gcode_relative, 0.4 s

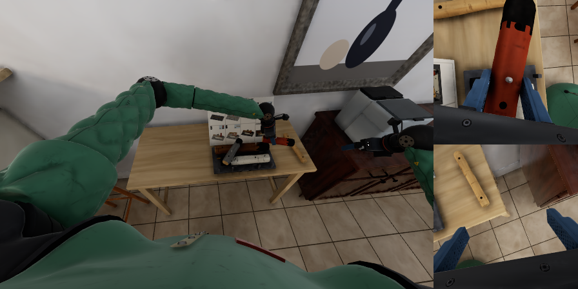R 620 -552 1064, 47 4 -88, 9 -100 0, 110. L 719 -225 948, -2 -45 -89, -100 4 0, 41. Base. Head 9 52. Camera 137 5 1604, 60 10 -79, 16 -99 -1

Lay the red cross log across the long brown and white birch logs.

T2 G91 G1 X-0.9 Y19.4 Z0.7 A0.3 B0.1 C-16.5 S30.9
